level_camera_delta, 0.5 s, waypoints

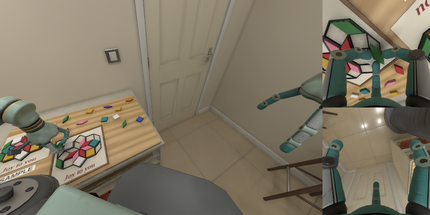R 338 226 172, 0 100 0, -96 0 27, 142, tips 0 -82 147, 71 41 147, -71 41 147. L -480 482 252, -1 100 0, -99 -1 -16, 22, tips 0 22 133, 16 -9 132, -14 -9 133. Base. Camera 524, 0 68 73, 100 0 0

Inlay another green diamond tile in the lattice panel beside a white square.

R500500500 L504507487500507499485t500497499i499503499m501503499 B500500500
